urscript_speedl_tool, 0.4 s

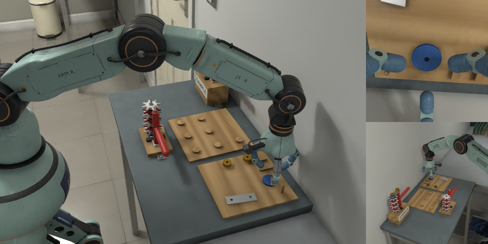R 240 729 724, 0 100 0, 13 0 99, 51, tips 0 -34 135, 29 17 134, -29 17 134. Base. Camera 771, 0 61 79, 100 0 0

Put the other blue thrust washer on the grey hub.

speedl(in_tool([0.004, -0.004, 0.042, 0.00, 0.00, 0.00]), a=5)
rq_move(162)
set_thumb([0.000, 0.000, 0.000])
set_index([0.000, 0.000, 0.000])
set_middle([0.000, 0.000, 0.000])
set_base([0.000, 0.000, 0.000])
